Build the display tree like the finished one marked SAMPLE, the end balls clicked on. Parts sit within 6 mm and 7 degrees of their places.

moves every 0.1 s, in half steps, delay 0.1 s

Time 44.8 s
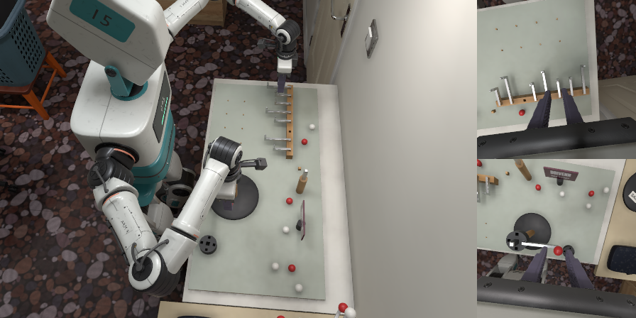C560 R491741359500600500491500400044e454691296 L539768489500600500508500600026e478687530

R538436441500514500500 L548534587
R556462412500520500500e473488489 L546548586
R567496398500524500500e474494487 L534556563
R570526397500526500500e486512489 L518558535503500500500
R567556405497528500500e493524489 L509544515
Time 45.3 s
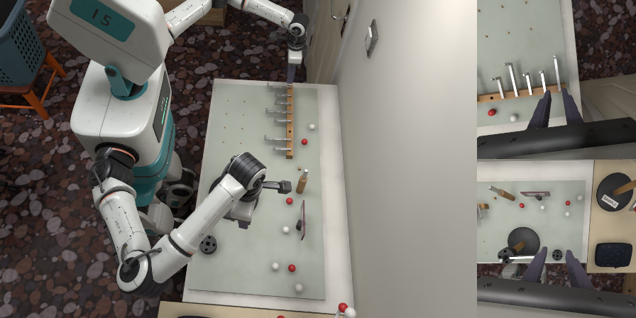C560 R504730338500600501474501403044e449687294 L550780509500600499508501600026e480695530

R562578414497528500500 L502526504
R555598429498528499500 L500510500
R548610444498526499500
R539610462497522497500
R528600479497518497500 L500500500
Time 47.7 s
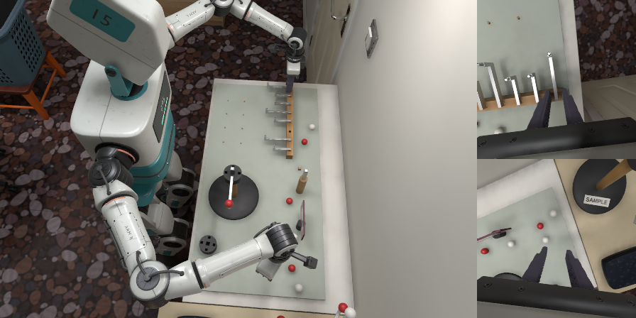C560 R522768316500600500443500418044e451701292 L551794510500600501508499600026e483702529

L500500500500500500474
hold
hold
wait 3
L500492500
L500478500
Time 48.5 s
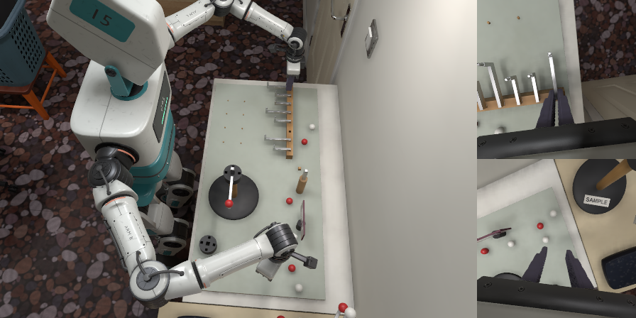C560 R522768316500600500443500418044e451701292 L551794510500600501508499600007e483702529

L500462500
L500450500
L494434488500506500500
L483416463499516502500e487456503
L471410438499524502500e490448497
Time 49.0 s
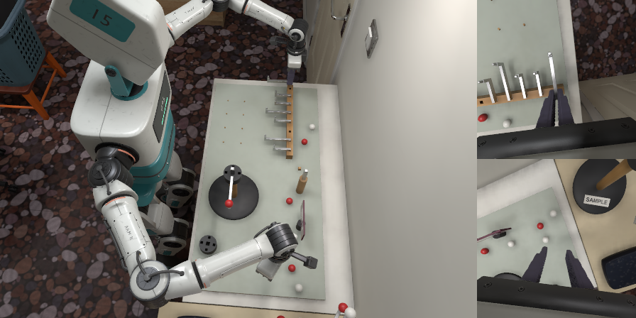C560 R522768316500600500443500418044e451701292 L551783509500600501510499600007e481697530

L460416416500532503500
L453428403502536504500
L452436397500538503500
L450444393499538504500
L449448392499540504500
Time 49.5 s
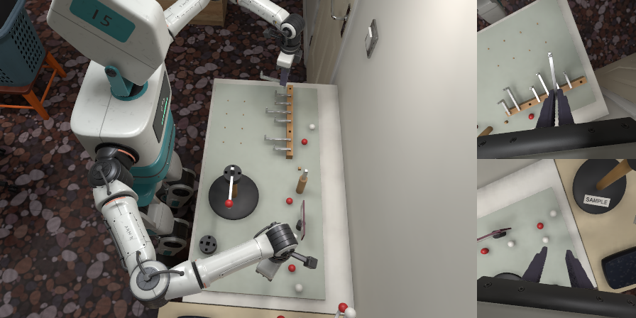C560 R522768316500600500443500418044e451702292 L540761486499600501539499592007e479685528

L447454390500542503500
L447456390500542503500e517464450
L447460390500544503500
R500502500 L447460390500544503500
L444464391500544503500
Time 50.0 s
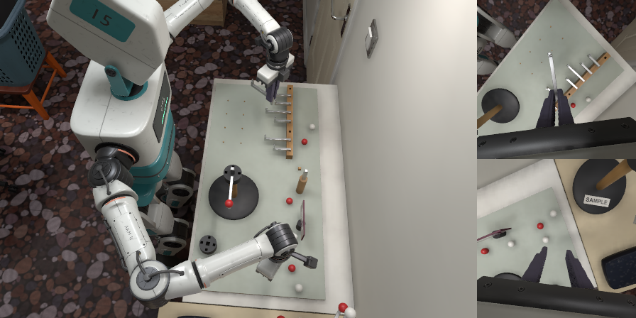C560 R522768316500600500443500418044e451701292 L525748456498600503572499569007e483676515

L446466389500544503500
L446470389500544503500e515474414
L446472389502544501500
L444474388502542501500
L443480387502542501500
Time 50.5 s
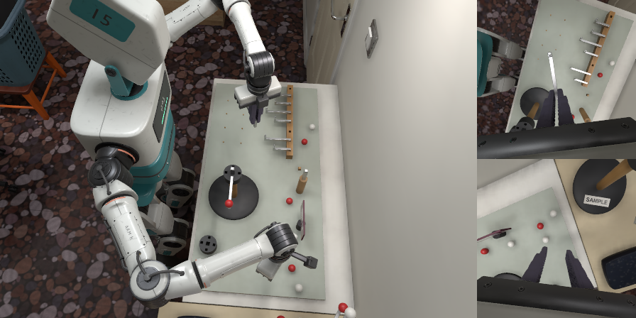C560 R522768316500600500443500418044e451701292 L509739425498600506595500533007e488669493

L444490391500540500500
L448500399500538500500
L460516422500532500500
L477534453500520500500
L491536480499510502500
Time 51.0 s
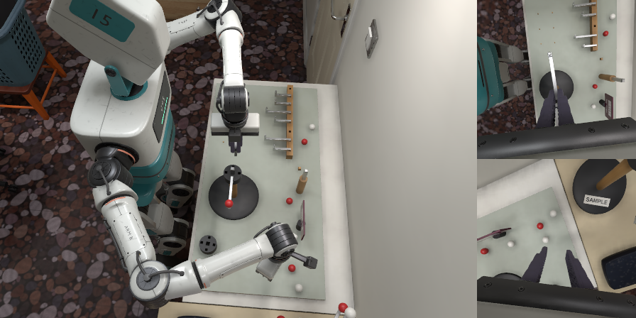C560 R522768316500600500443500418044e451701292 L495738397500600509600500496007e488669467

L498524496
L500512500
hold
hold
hold
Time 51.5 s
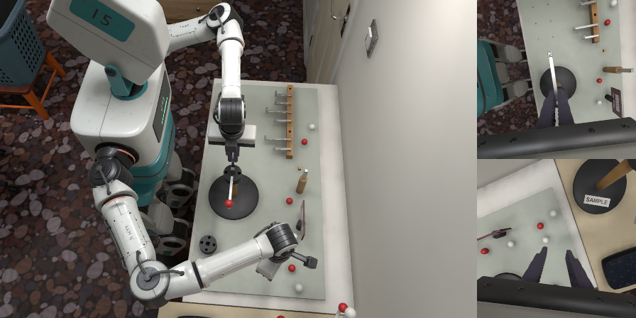C560 R522768316500600500443500418044e451701292 L493743395500600508600501492007e489672464

L500510500
L500520500e498500499
L500522500e500502500
L500520500
L500524500
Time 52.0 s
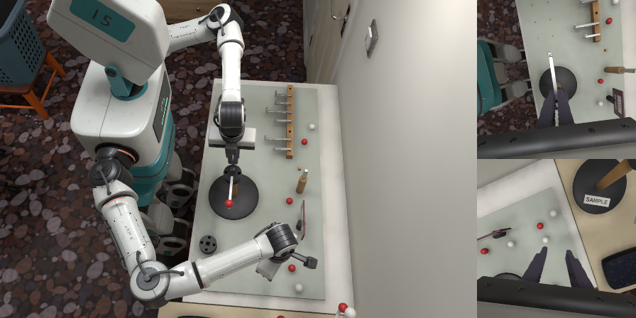C560 R522768316500600500443500418044e451702292 L493747395500600508600501492007e489672464

L502528501
L502526501
L500520500
hold
L499502502
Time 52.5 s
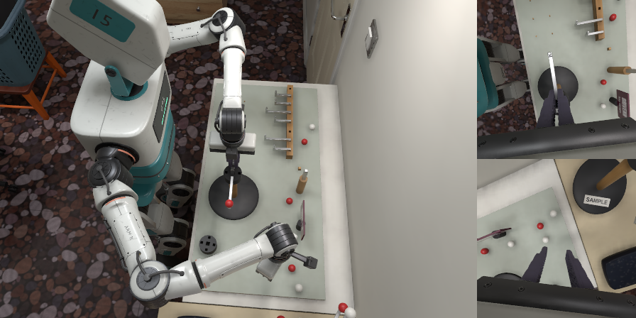C560 R522768316500600500443500418044e451701292 L494754395500600508600501492007e490675464

hold
L500500500
L500500500500500500519
hold
hold
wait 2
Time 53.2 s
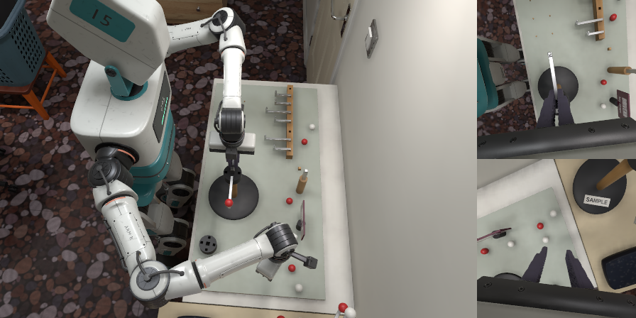C560 R522768316500600500443500418044e451701292 L493754395500600508600501492015e490675464

hold
L501498498
L501482498
L500462497
L503440497498494499500
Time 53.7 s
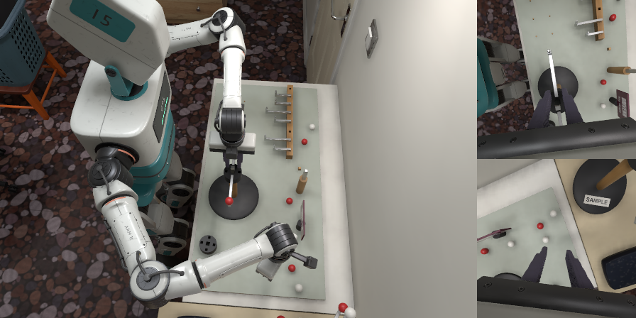C560 R522768316500600500443500418044e451701292 L494752395500600508600501492026e490675464

L509426502500486500500
L530428524500472500500
L552442547498458499500
L568466565497448500500
L576490574497442500500
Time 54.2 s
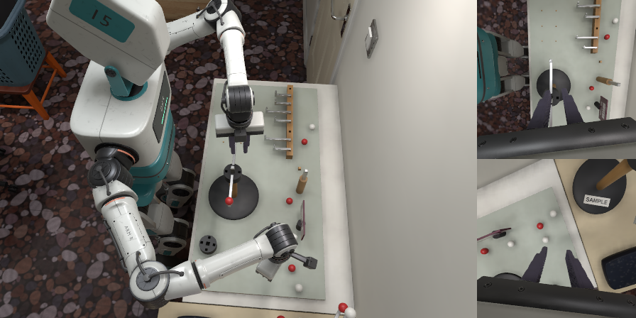C560 R522768316500600500443500418044e451701292 L500735400499600507599500513026e487668469

L578514576498440499500
L578532576497442497500e506508556
L575544573498442496500
L570552569498442496500
L568564565500444497500
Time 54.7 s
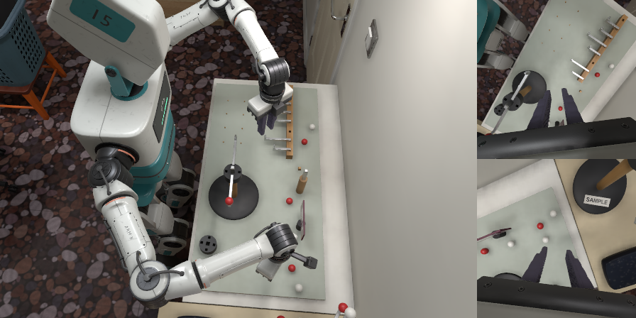C560 R522768316500600500443500418044e451702292 L521739420497600503577500564026e489670485

L565572563500444497500
L560580559500446497500
L556588555498450496500
L552598550498452496500
L544602541500456497500
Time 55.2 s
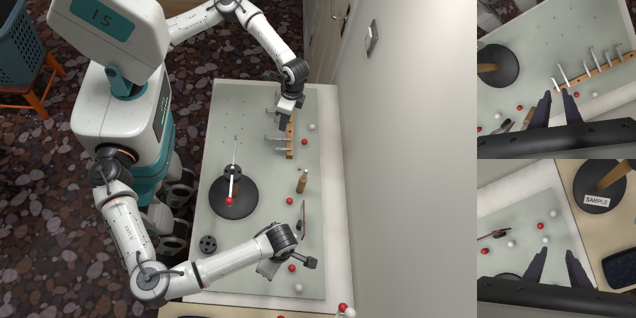C560 R522768316500600500443500418044e451702292 L539760437498600500534500594026e493680495

L529596528503468497500
L516582515503480497500
L508554506500490497500
L503528503
L500512500
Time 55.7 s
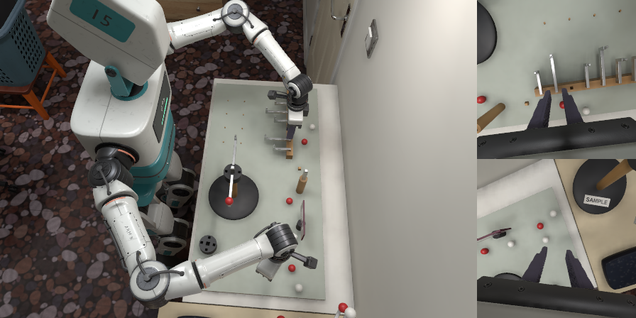C560 R522768316500600500443500418044e451702292 L546783444500600500508500600026e497692495

hold
hold
hold
L500514500e502502494
L498530499e505510491
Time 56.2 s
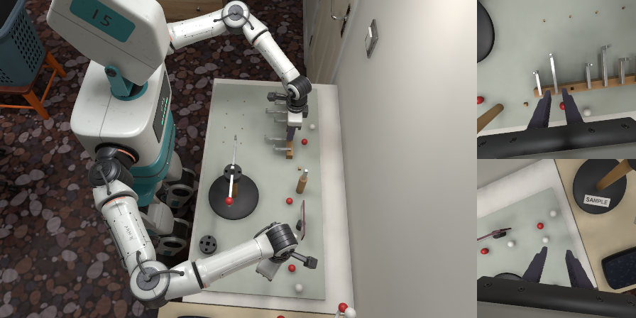C560 R522768316500600500443500418044e451702292 L546785444500600500508500600026e497693495

L498536499
L500534500
L500526500
L500516500
hold
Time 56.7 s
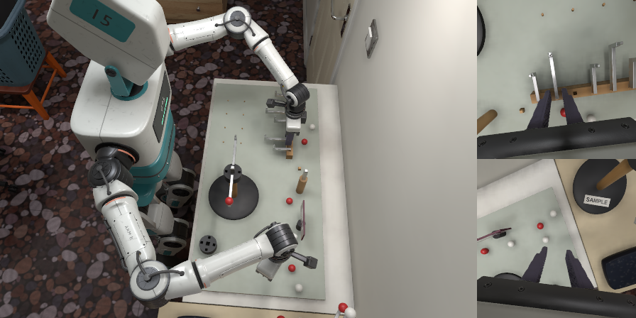C560 R522768317500600500443500418044e451702292 L546794444500600500508500600026e498696494

hold
L500500500
hold
L500500500500500500474
hold
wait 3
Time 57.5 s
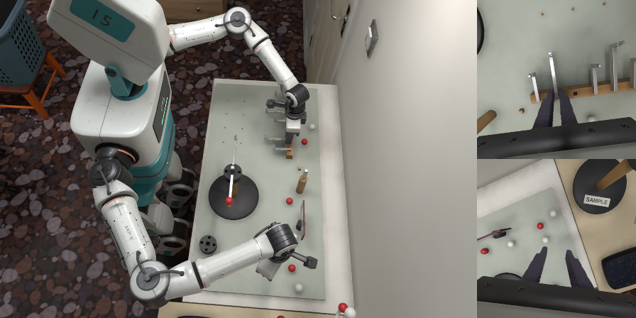C560 R522768316500600500443500418044e451702292 L546794444500600500508500600007e498697494

hold
L500498500
L500486500
L500472500
L500460500
L501448498
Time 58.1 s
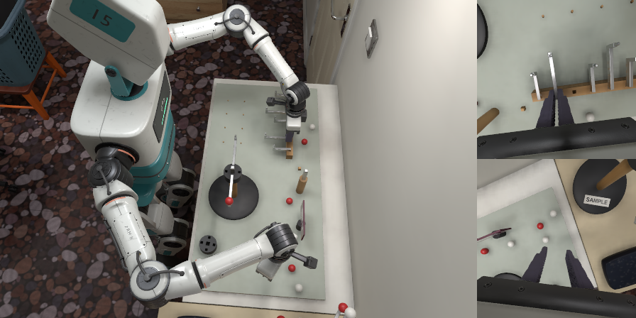C560 R522768316500600500443500418044e451702292 L546790444501600500508500600007e498695494

L500426487
L497408472500500503500
L492400450
L486402432
L477408420
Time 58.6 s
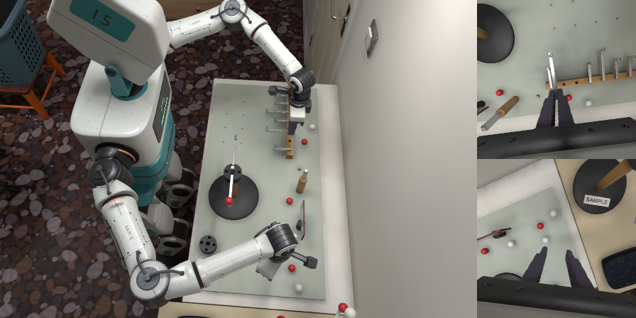C560 R522768317500600500443500418044e451702292 L545767436500600500508500600007e496686491

L467416414500500503500e485458439
L452426413
L442432412
L430440418
L419446422500500503500
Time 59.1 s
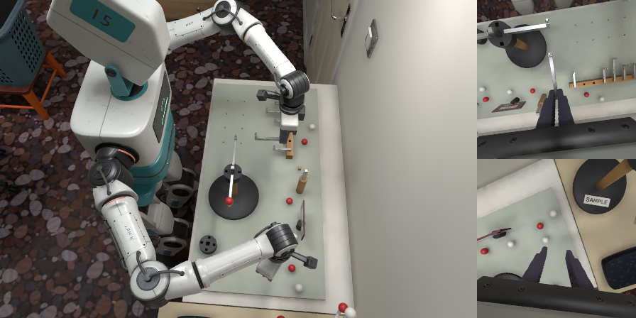C560 R522768316500600500443500418044e451702292 L532745412499600501508500600007e492675475

L409454429
L401462435
L392474446497500503500
L387486455
L391502466500500503500
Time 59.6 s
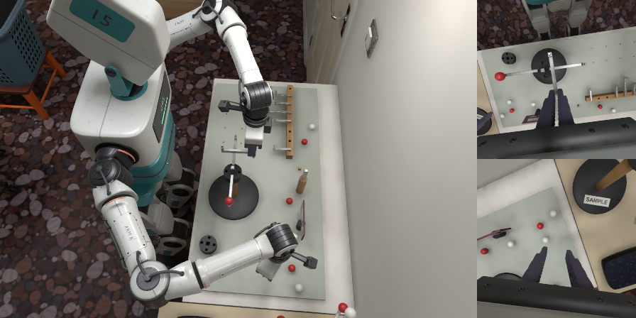C560 R522768316500600500443500418044e451701292 L505735394497600500508500600007e485665466

L404518476e480478486
L436534487e492492491
L468542495e504506495
L491534498497500503500e507510498
L498518499
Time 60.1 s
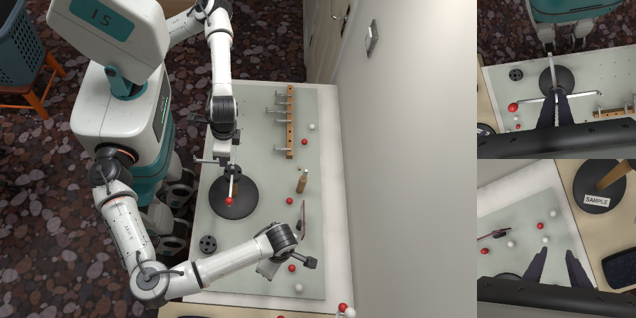C560 R522769316500600500443500418044e451701292 L486743390496600500508500600007e481662463

hold
hold
hold
L503508500
L501518498
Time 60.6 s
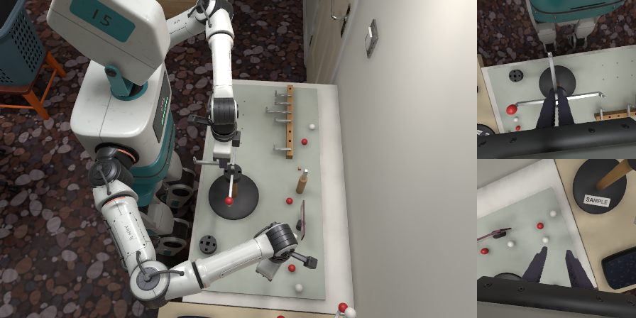C560 R522768316500600500443500418044e451702292 L486744390496600500508500600007e482662463

L501522498
L500520500
L500524500
L500528500
L500526500
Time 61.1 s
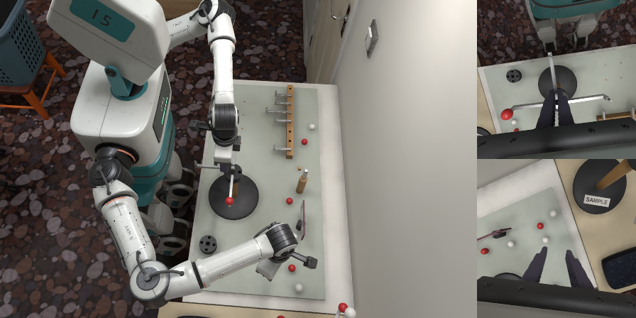C560 R522768316500600500443500418044e451701292 L486750390496600500508500600007e483664462

L500520500
L500510500
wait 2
L502502501500500500519
hold
L500502500
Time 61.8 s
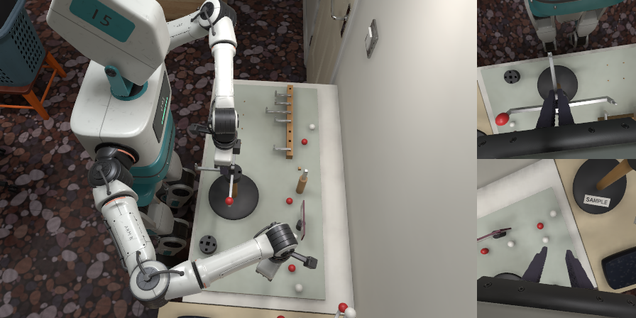C560 R522768316500600500443500418044e451701292 L486754390496600500508500600007e484665462

hold
hold
hold
L500490500
L503472500
